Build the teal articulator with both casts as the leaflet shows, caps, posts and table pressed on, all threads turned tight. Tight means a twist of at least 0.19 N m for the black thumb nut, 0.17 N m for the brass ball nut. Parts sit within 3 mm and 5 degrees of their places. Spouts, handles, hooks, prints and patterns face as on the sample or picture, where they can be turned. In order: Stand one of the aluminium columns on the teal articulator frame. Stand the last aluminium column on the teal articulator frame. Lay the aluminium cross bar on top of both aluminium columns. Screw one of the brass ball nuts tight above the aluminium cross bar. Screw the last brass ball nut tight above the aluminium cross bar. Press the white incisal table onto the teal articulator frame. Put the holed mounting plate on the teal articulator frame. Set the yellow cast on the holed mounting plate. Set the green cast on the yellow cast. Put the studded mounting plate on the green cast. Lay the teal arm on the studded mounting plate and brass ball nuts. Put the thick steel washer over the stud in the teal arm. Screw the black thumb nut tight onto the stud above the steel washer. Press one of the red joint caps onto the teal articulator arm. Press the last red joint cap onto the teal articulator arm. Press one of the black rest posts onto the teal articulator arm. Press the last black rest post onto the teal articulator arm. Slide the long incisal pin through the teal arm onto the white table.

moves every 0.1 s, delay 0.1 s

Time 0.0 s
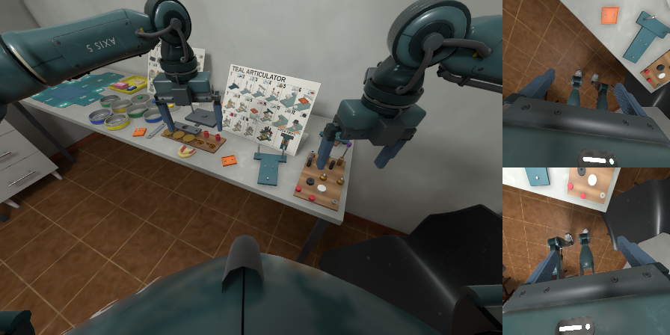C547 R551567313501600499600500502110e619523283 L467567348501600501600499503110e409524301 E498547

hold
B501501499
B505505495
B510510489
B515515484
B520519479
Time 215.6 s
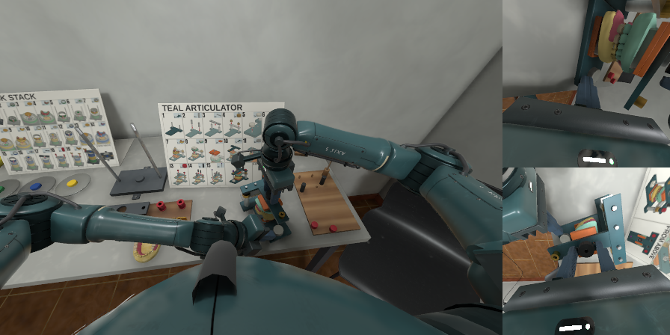C546 R515605323500600499459501591035e587564309 L517627307568566530561425526000e407571286 E492546

R500500500500442500500
R500500499500442500500
R500500500500441500500
R500500501500442500500
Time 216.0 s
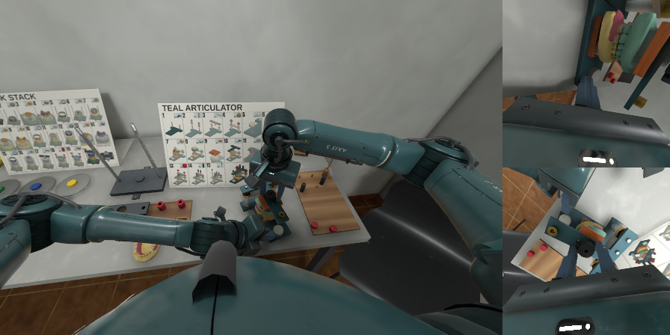C546 R516605323500600499405501531035e588561310 L517627307568566530561425526000e407571286 E492546

R500500501500441500500
R500500500500442500500
R500500500500442501500
R500500500500442501500
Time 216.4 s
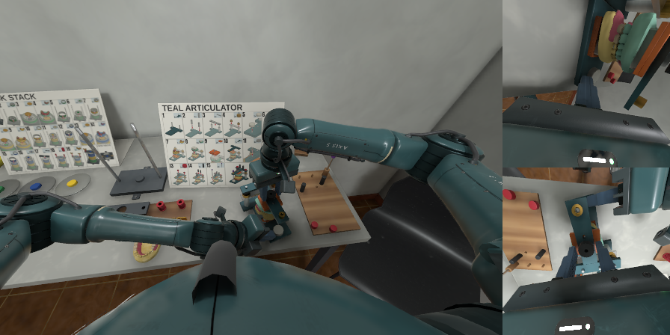C546 R515605323501600499413500450035e588558310 L517627307568566530561425526000e407571286 E492546

R501500500500442500500
R500500500500442500500
R500500500500442500500
R500500500500442500500e501490502
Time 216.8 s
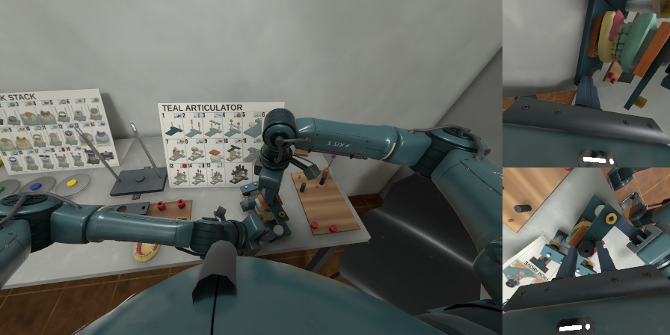C546 R515605323500600499479499402035e589555311 L517627307568566530561425526000e407571286 E492546

R501500500500442500500
R500500501500442501500
R500501500500442500500
R500500500500442500500
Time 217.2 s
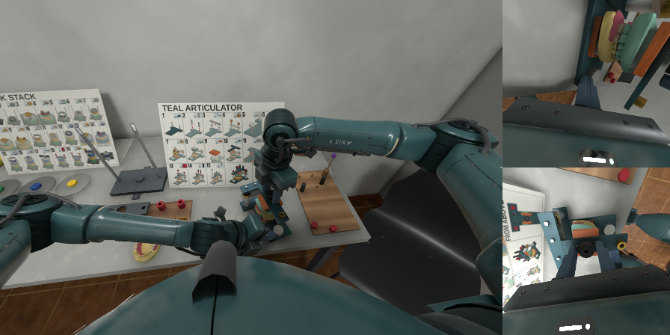C546 R516605323500600499559499419035e589552311 L517627307568566530561425526000e407571286 E492546

R500500500500442500500
R500500500500442500500
R500500501500443500500
R500500500500442500500
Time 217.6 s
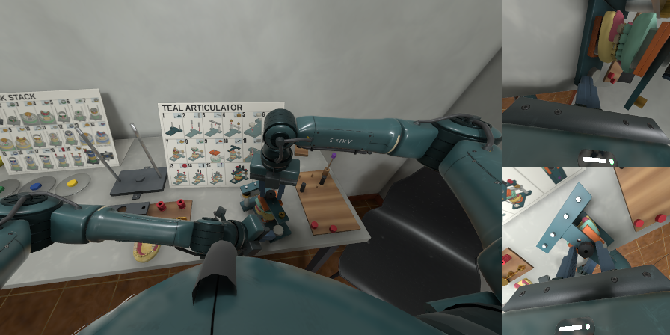C546 R516605323500600500599499489035e589550312 L517627307568566530561425526000e407571286 E492546

R500500500500442500500
R500500500500442500500
R500500500500442500500
R500500500500446500500
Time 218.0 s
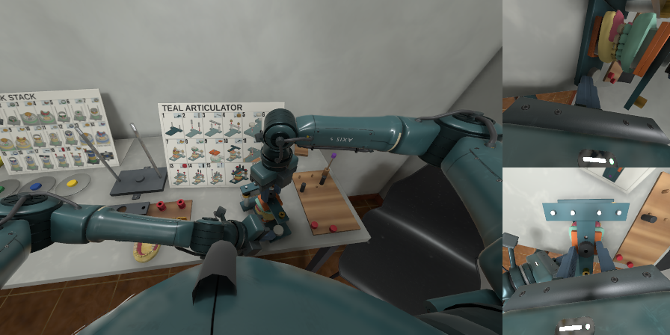C546 R516605323500600500575500566035e589549312 L517627307568566530561425526000e407571286 E492546

R500500500500464500500
hold
hold
R500500501500500500465
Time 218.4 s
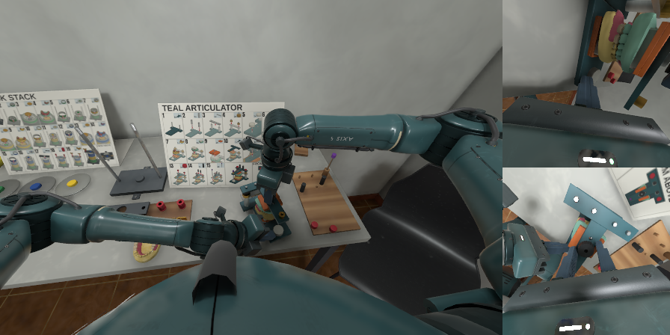C546 R516605323500600499541500591035e589548312 L517627307568566530561425526000e407571286 E492546

hold
R500500500
hold
R500500500500504500500
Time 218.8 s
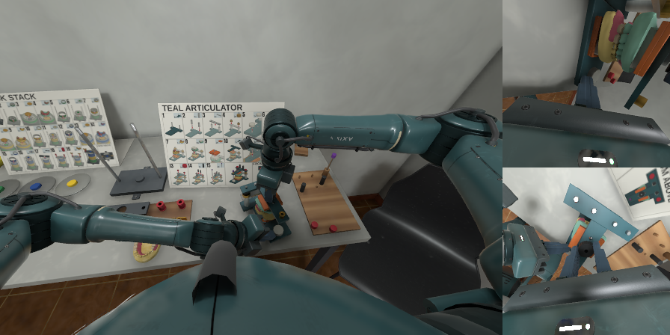C546 R516605323500600499541500591026e589548312 L517627307568566530561425526000e407571286 E492546

R500500500500523500500
R500500500500544500500
R500500500500555500500
R500500500500558500500e500501500
